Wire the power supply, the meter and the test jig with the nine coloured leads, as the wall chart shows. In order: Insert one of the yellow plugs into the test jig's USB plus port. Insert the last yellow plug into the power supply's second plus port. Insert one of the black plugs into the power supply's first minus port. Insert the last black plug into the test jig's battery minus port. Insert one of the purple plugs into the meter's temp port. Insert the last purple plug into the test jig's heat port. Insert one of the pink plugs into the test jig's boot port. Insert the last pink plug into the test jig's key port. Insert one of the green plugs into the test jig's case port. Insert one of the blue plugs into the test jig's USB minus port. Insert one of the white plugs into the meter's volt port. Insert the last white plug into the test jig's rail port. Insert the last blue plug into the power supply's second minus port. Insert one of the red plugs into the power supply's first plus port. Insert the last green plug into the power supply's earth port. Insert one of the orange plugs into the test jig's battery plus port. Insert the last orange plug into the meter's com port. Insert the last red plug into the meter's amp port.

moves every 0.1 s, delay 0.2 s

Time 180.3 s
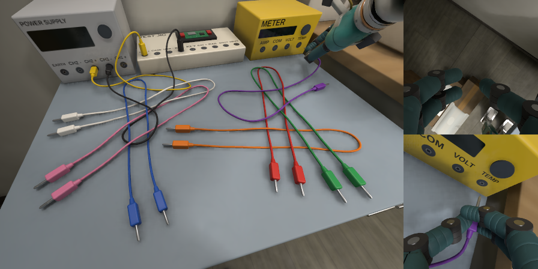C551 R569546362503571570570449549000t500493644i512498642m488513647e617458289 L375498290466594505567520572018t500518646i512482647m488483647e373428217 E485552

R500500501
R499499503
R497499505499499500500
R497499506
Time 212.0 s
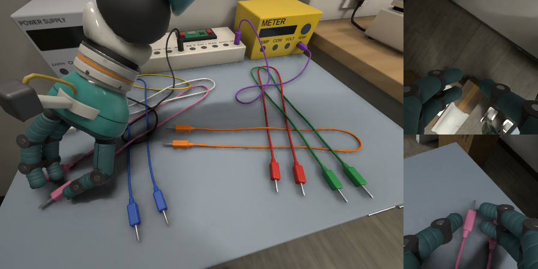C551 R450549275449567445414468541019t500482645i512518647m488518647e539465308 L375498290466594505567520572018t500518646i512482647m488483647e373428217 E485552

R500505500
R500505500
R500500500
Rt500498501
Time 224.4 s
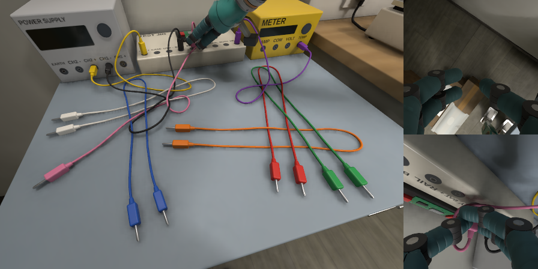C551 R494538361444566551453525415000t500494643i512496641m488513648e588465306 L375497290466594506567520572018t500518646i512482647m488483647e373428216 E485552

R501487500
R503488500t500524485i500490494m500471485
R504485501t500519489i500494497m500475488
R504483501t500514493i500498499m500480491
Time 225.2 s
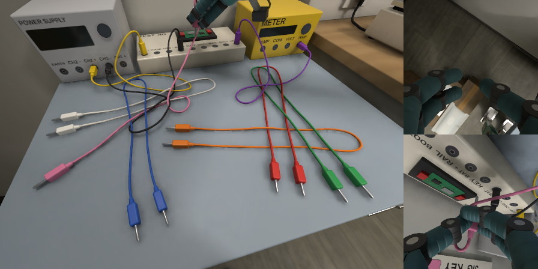C551 R496527361444565551453526415000t500493644i512497642m488513648e591457305 L375497290466594506567520572018t500518646i512482647m488483647e373428217 E485552

R505490518e490480502
R503493511500500500500e494488501
hold
hold
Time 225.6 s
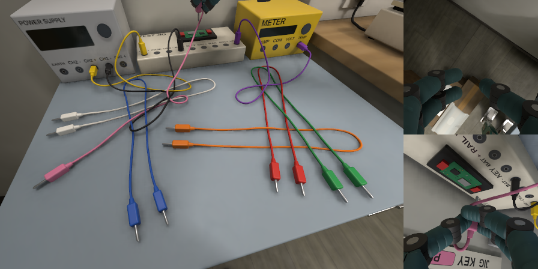C551 R498521369444566550454525415000t500493644i512498642m488513648e588449306 L375497290466594506567520572018t500518646i512482647m488483647e373428217 E485552

hold
hold
R505498489500497500500
R511494478500493500500
R514492473500491500500
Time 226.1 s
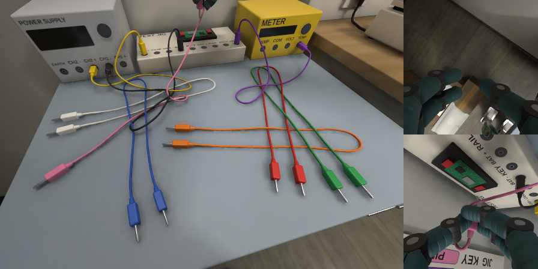C551 R498521369444566550454525415000t500493644i512498642m488513648e588448306 L375497290466594505567520572018t500518646i512482647m488483647e373428217 E485552

R513493473500491500500e516482489
R512494474499491500500
R512493474499491500500t500514493i500497499m500482492
R513493473500491500500i500498499
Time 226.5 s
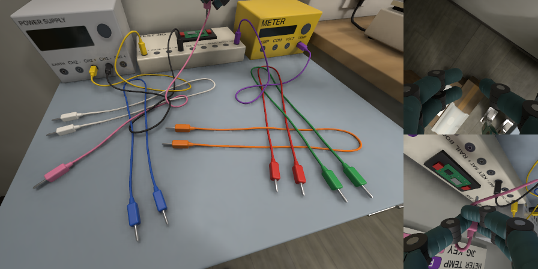C551 R503518359439566544464526411000t500493644i512498642m488513648e596443302 L375497290466594506567520572018t500518646i512482647m488483647e372428217 E485552

R512494475500492500500t500512494i500499499m500483493
R507496485499495500500
R502499495
R499501499500499500500
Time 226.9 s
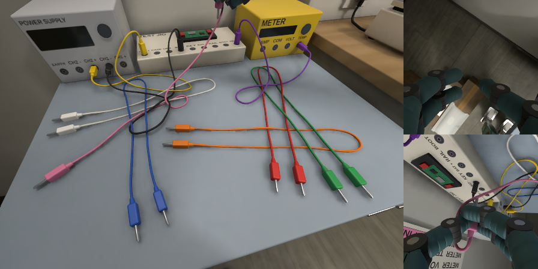C551 R509515348434566536475526407000t500493644i512498642m488513648e601435296 L375498290466594505567520572018t500518646i512482647m488483647e373428217 E485552

hold
hold
hold
hold
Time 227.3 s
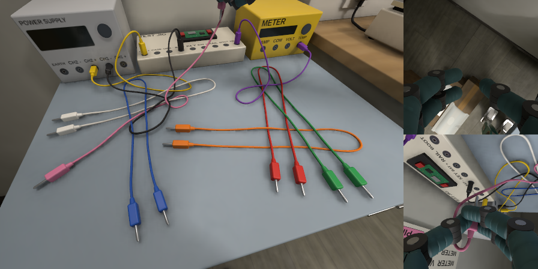C551 R509515347433566534477526406000t500493644i512498642m488513648e601433296 L375498290466594505567520572018t500518646i512482647m488483647e373428217 E485552

hold
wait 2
R497501502502500494500
R493503505506501488500
R484507513509500481500e474502515
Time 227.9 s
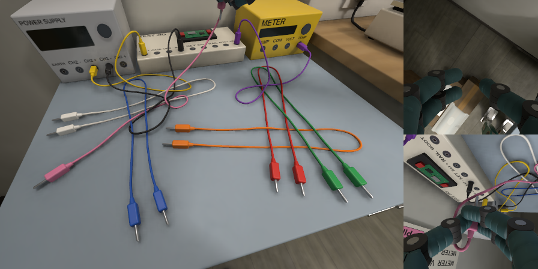C551 R509515347433566534477526406000t500493644i512498642m488513648e601433296 L375498290466594505567520572018t500518646i512482647m488483647e373428217 E485552

R479512520509499478500e453493521
R480509518505497486500t500514493i500497499m500481492e454488515
R487508512499496495500t500517491i500495498m500479490
R492504510497495501500t500520489i500492497m500476489
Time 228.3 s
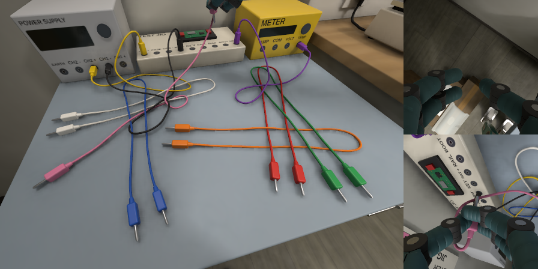C551 R503518352450576542486540410000t500493644i512498642m488513648e590432302 L375497290466594505567520572018t500518646i512482647m488483647e372428217 E485552

R493506510496495503500t500514492i500497498m500480491e485500505
R492505512496495503500t500511495i500499500m500482493e495511506
R491505511496495503500e503522506
R490504511496494503500m500482492e510531506
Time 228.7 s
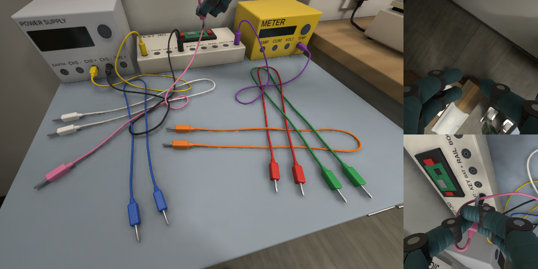C551 R499521356449578536493538408000t500494644i512497642m488513648e578429304 L375498290466594505567520572018t500518646i512482647m488483647e373428217 E485552

R492508510494493507500e517548506
R494514509490491511500e518561505
R496512509491491512500t500515492i500496498m500480491e512556501
R498516504495494508500t500512493i500499499m500483492e505541500
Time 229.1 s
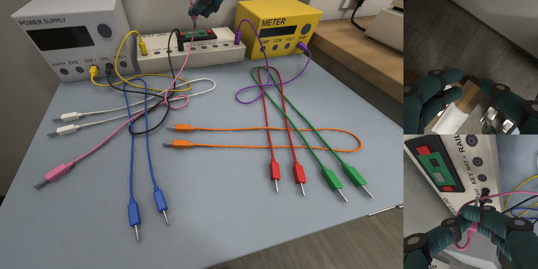C551 R494524360442578525499530405000t500493644i512498642m488513648e582443307 L375498290466594505567520572018t500518646i512482647m488483647e373428217 E485552

R499514500e501522499
R500509499t500512494
hold
hold
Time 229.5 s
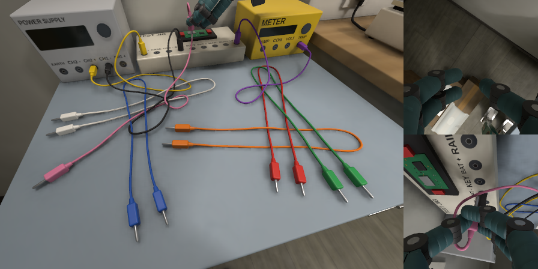C551 R493530362432572513504521402000t500493644i512498642m488513648e585461307 L375497290466594505567520572018t500518646i512482647m488483647e372428217 E485552

hold
hold
R500493500504496497500
R500488500509491494500
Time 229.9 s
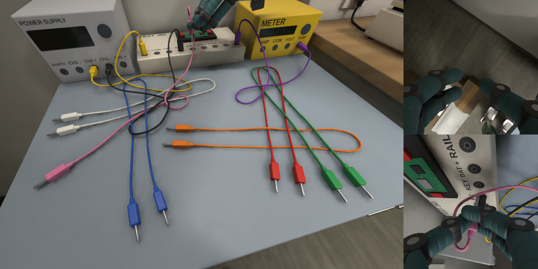C551 R493530362432572513504522402000t500493644i512498642m488513648e585462307 L375498290466594505567520572018t500518646i512482647m488483647e373428217 E485552

R501489501517483488500
R503495500522476483500
R503496501524472481500
R504497501523470480500
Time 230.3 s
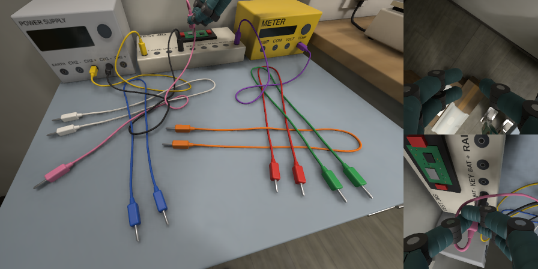C551 R494527362437576514520534408000t500493644i512498642m488513648e584457308 L375498290466594505567520572018t500518646i512482647m488483647e373428217 E485552

R504498501521468479500
R505498501520467479500
R506499501518467478500
R506499501517466478500t500515492i500496498m500480491
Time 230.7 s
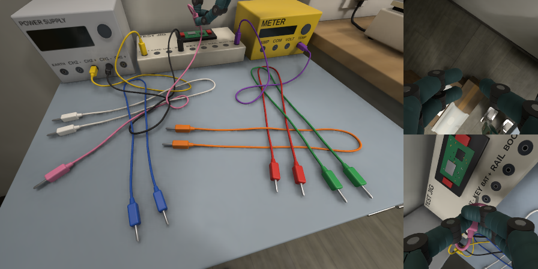C551 R496526363454587519567548443000t500493644i512498642m488513648e579450309 L375498290466594505567520572018t500518646i512482647m488483647e373428217 E485552

R506498502515465477500t500512494i500498500m500483493e483487502
R506498501513465477500t500514493i500497499m500481492e481488501
R506498502511465476500t500512494i500499500m500483493e481491501
R506497502509464476500t500514493i500497499m500481492e481492500
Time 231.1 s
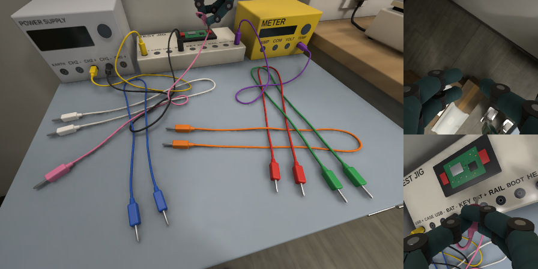C551 R499526363473593523596529496000t500493644i512498642m488513648e572446309 L375498290466594505567520572018t500518646i512482647m488483647e373428217 E485552

R507502501506464475500t500512494i500498499m500482493
R507498502505464475500
R507499501502464475500
R507499501501464474500
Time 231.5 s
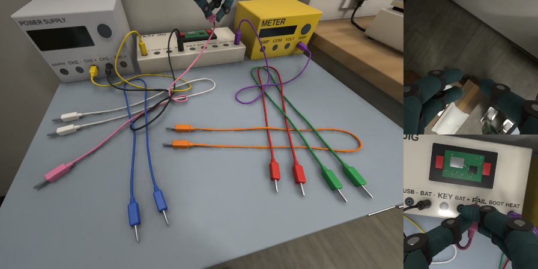C551 R502525364494596528587492548000t500493644i512498642m488513648e564442310 L375498290466594505567520572018t500518646i512482647m488483647e373428217 E485552

R506499502499465474500
R506499502497465474500
R506500501494465473500t500514493i500497499m500481492
R506499501493466472500
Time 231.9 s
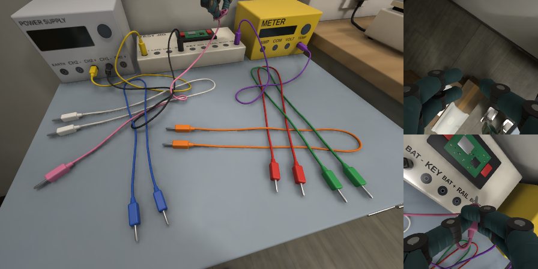C551 R505525365514594532542465584000t500493644i512498642m488513648e556442309 L375498290466594505567520572018t500518646i512482647m488483647e373428217 E485552

R505500501491467472500
R504500501489468473500t500513493
R504501501490475478500t500516492i500496498m500479491
R503501501491482483500t500519489i500493496m500477489
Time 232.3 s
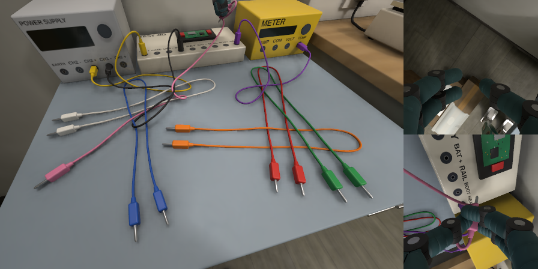C551 R508524366534587536482469593000t500493644i512498642m488513648e546443308 L375498290466594505567520572018t500518646i512482647m488483647e373428217 E485552

R503501501492484485500t500518490i500494497
R502501500492484485500t500512494i500498499m500482492
R502504500491482483500
R501508500489481481500
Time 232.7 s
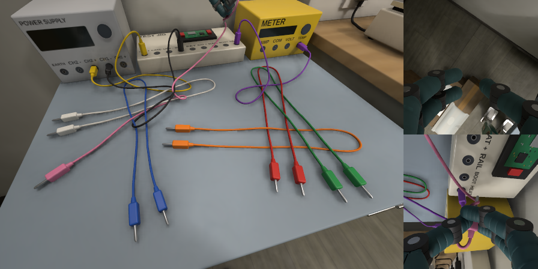C551 R510525366547580537447492585000t500494644i512497642m488513648e539446307 L375498290466594505567520572018t500518646i512482647m488483647e373428217 E485552

R501513501491485485500
R501515500494491491500
R501511500
hold
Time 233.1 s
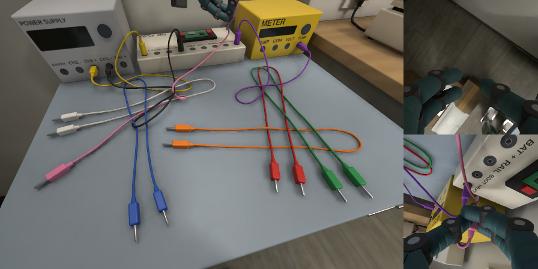C551 R511528366556573539429518568000t500493644i512498642m488513648e533451306 L375498290466594505567520572018t500518646i512482647m488483647e373428217 E485552

hold
R500500499500500500500
R500499499499500501500
R499488498495500508500
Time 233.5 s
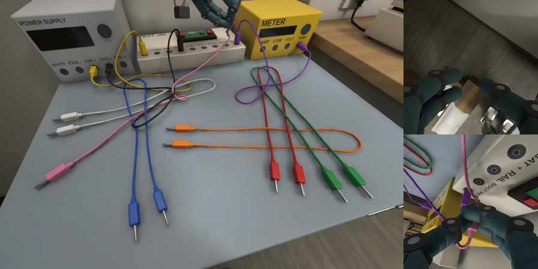C551 R511530366557572539428522566000t500493644i512498642m488513648e532453306 L375498290466594505567520572018t500518646i512482647m488483647e373428217 E485552

R498476496491500516500
R498469495489501520500t500514493i500497499m500481492
R498471493488501520500t500517490i500494497m500478490
R494472489490500518500t500520488i500492496m500475488
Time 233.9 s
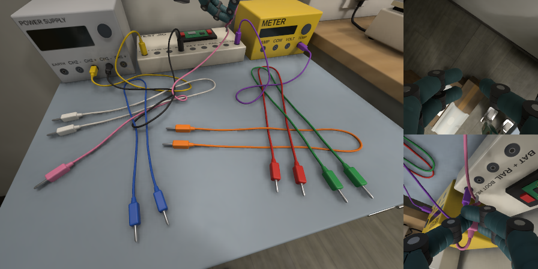C551 R511525365548581534425518564000t500493644i512498642m488513648e539447307 L375498290466594505567520572018t500518646i512482647m488483647e373428217 E485552

R491474485491500515500t500523486i500490495m500473487e526479499
R490475483492500514500t500522487i500491495
R490476482492500514500i500491495
R491476482492500514500t500517490i500495497m500477489
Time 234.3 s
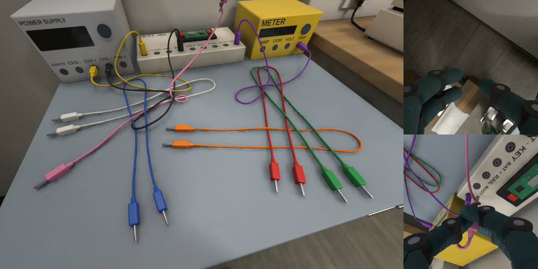C551 R508514360525595521422507562000t500494644i512497642m488513648e553437308 L375498290466594505567520572018t500518646i512482647m488483647e373428217 E485552

R492478484492501512500t500513494i500499500m500481492
R495487490495501508500t500512494m500482492
R498495496498500503500
hold
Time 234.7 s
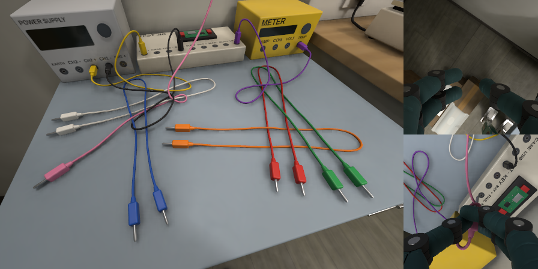C551 R503504352506599510422499562000t500494644i512497642m488513648e562432307 L375497290466594505567520572018t500518646i512482647m488483647e372428217 E485552

R500500501
R500501501500501500500
R501503501499508501500
R501505502499516501500
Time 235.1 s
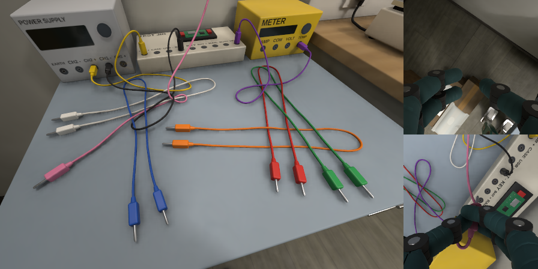C551 R503502351503600508422498562000t500493644i512498643m488513648e563431307 L375497290466594505567520572018t500518646i512482647m488483647e373428217 E485552

R501507503499521501500
R500507503499522502500
R500507503499524502500
R501507503499525501500
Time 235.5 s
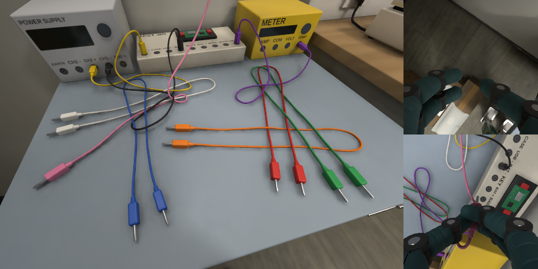C551 R503504352503600506435497576000t500493644i512498643m488513648e563433308 L375497290466594505567520572018t500518646i512482647m488483647e372428217 E485552

R501507503499526501500e495500500
R501506503499527502500
R500506504500528502500
R501507503499528501500
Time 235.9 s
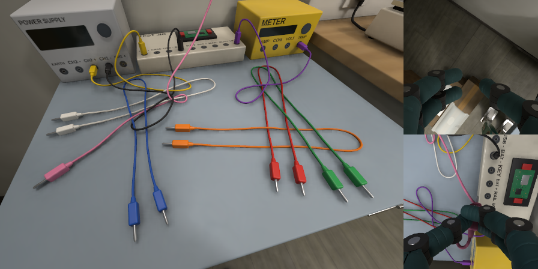C551 R503507353502600503467498595000t500493644i512498643m488513648e561434308 L375497290466594505567520572018t500518646i512482647m488483647e372428217 E485552

R501507504499529501500
R501506504499530502500
R501506504499532502500
R501505504499532502500
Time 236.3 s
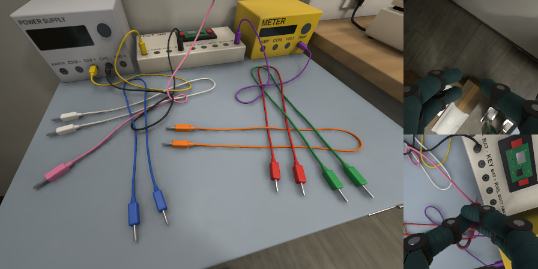C551 R503510355501600501509499600000t500493644i512498643m488513648e560435308 L375497290466594505567520572018t500518646i512482647m488483647e373428217 E485552

R501506503498533504500t500514492i500497498m500480491e500500500
R501506504498534505500t500513494i500498499m500481493
R501504505498534506500
R501506504497534506500t500516492i500495498m500479491
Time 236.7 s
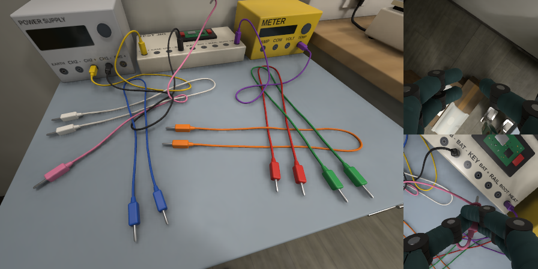C551 R504513356497600499554503584000t500493644i512497642m488513648e560436309 L375497290466594505567520572018t500518646i512482647m488483647e373428217 E485552

R501505504496535507500t500513494i500498499m500481492
R501504503495535508500t500514492i500497498m500480491
R502504503494536509500t500513494i500498499m500481492
R502504503492536509500t500513493
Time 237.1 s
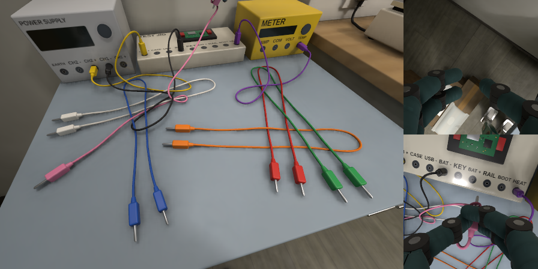C551 R504515358486599498588513546000t500494644i512497642m488513649e563437309 L375498290466594505567520572018t500518646i512482647m488483647e373428217 E485552

R502504503490536512500e516503499
R502504503488535515500t500514492i500496498m500480491e520505499
R503503503485534517500t500513494i500498499m500481492
R503504502483533518500
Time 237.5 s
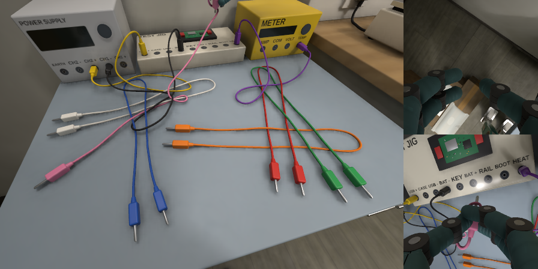C551 R504517360471596498595529493000t500494644i512498642m488513649e570439308 L375498290466594505567520572018t500518646i512482647m488483647e373428217 E485552

R502502503481533518500
R502503503479531517500
R502504503477530514500
R502503502476528510500
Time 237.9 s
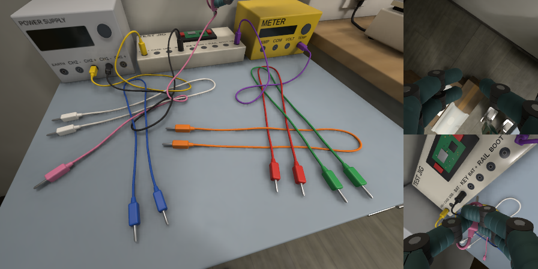C551 R504518361446584496569542442000t500494645i512498642m488513649e580444307 L375498290466594505567520572018t500518646i512482647m488483647e373428217 E485552

R501502502478528505500
R501502501482529500500
R501502499490532497500t500514492i500496498m500480491
R501501498497534495500e500458492
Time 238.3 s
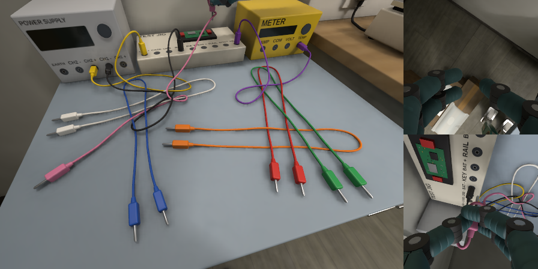C551 R505519362432573496530523408000t500494645i512498642m488513649e585449307 L375498290466594505567520572018t500518646i512482647m488483647e373428217 E485552

R502500498502529496500t500517490i500494497m500477489
R502500498505523497500t500520488i500492495m500474487
R501501498505520498500t500519489i500492496m500475488
R501500499505519498500t500513493i500497499m500479491
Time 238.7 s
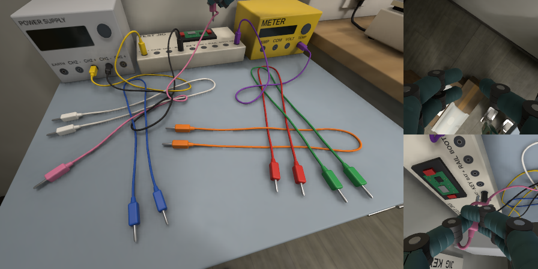C551 R505519362439576520487515402000t500494644i512498642m488513649e585435304 L375497290466594505567520572018t500518646i512482647m488483647e373428217 E485552

R501501499504517499500t500516491i500495498m500477489
R501499500504515501500t500513493i500497499m500479491e474482497
R502500500504514501500t500515492i500496498m500478490e483491498
R502501500503516500500t500512494i500498499m500481491e484494499
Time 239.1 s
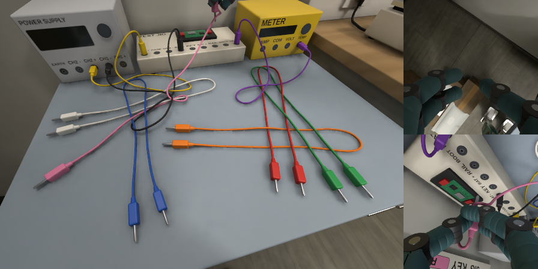C551 R506520362449575542460523411000t500494644i512497642m488513649e573421302 L375497290466594505567520572018t500518646i512482647m488483647e373428217 E485552

R502501500501520501500t500513494m500481492e484495499
R503504500498524504500e486499501
R502503501495527505500e488501501
R502504502492529505500e488503502
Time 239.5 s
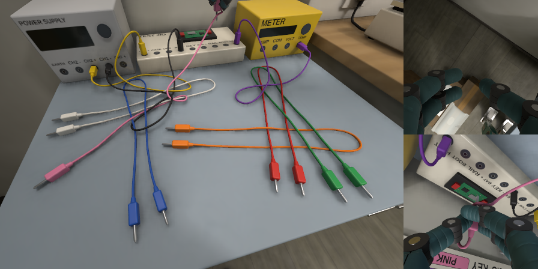C551 R507520362460572556439525424000t500494644i512498642m488513649e566418301 L375498290466594505567520572018t500518646i512482647m488483647e373428217 E485552

R502504502492529504500e487504503
R502507502493528502500e488509505
R501506502495526501500e492513506
R501504502497520499500e495514506
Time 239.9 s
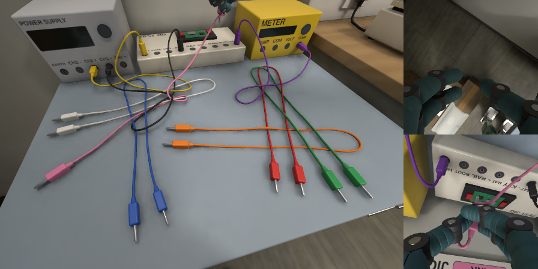C551 R509521363479576562412513454000t500494645i512498643m488513649e561419302 L375498290466594505567520572018t500518646i512482647m488483647e373428217 E485552

R501505501498515498500e496514506
R501505501499514499500e497515506
R500503502499513499500e496514505
R500503502501510498500
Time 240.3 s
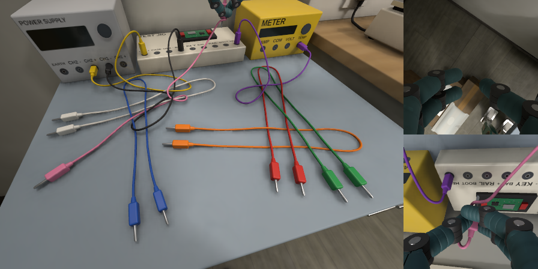C551 R510524364499579561402512482000t500494645i512498643m488513649e559425305 L375498290466594505567520572018t500518646i512482647m488483647e373428217 E485552

R500503501502508498500e492509503
R501503501502509498500
R501503501500509498500
R500503501499509499500
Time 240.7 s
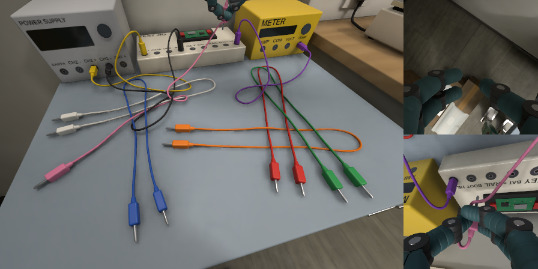C551 R510525364510579561401514498000t500494645i512498643m488513649e556430306 L375498290466594505567520572018t500518646i512482647m488483647e373428217 E485552

R500503501500509499500
R500503501502508498500
R500503501503507496500
R500503501503507496500
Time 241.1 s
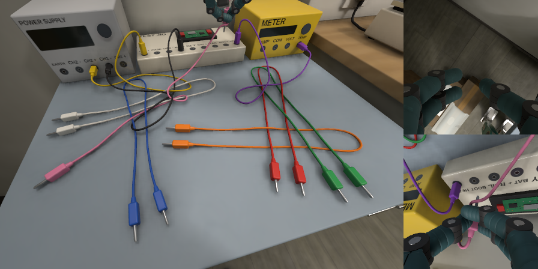C551 R511527365520579558402516512000t500494645i512498643m488513649e552433307 L375497290466594505567520572018t500518646i512482647m488483647e373428217 E485552

R500503501502508498500
R501502502500509500500
R501503502500509500500
R501503501502507497500
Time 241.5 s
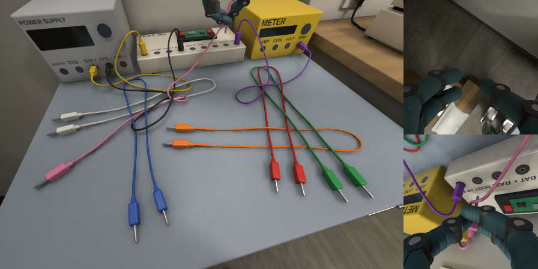C551 R511528365530576558405519523000t500494645i512498643m488513649e546436307 L375498290466594505567520572018t500518646i512482647m488483647e373428217 E485552

R500503501504506496500
R500502501504506496500
R500503501502507498500
R500503501500508500500
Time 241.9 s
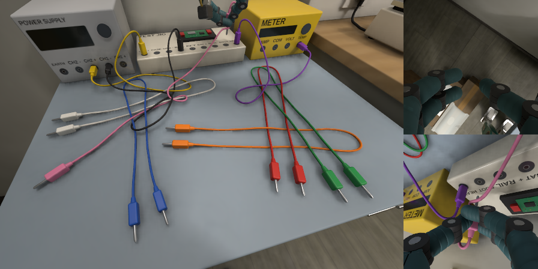C551 R512529366538573556408521534000t500494645i512498643m488513649e542440307 L375498290466594505567520572018t500518646i512482647m488483647e373428217 E485552

R500502501500507500500
hold
hold
hold
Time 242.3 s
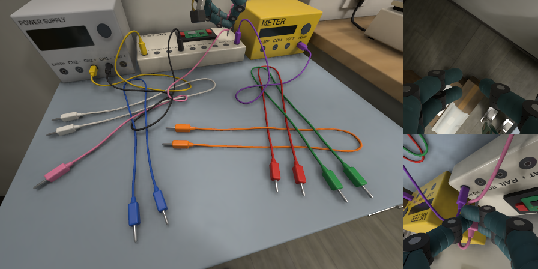C551 R512530366545572553413522544000t500494645i512498643m488513649e538443307 L375497290466594505567520572018t500518646i512482647m488483647e373428217 E485552

R500501500
R499503499
R498504497499500500500
R498505497
R499505498
